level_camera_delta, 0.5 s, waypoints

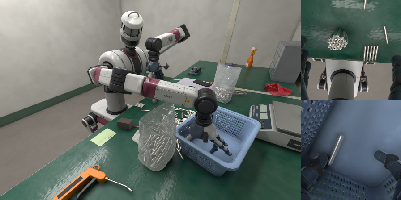R 196 468 404, 7 100 -1, 99 -8 -12, 74, tips 0 -47 145, 23 102 129, 0 45 146, -23 102 129. L 16 341 832, 0 100 0, -56 0 -83, 126, tips 0 76 145, 23 -74 147, 0 -74 147, -23 -74 147. Camera 492, -1 49 87, 100 3 0

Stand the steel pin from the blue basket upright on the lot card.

R500502500500500500501t500500500i500500500m500500500r500500500
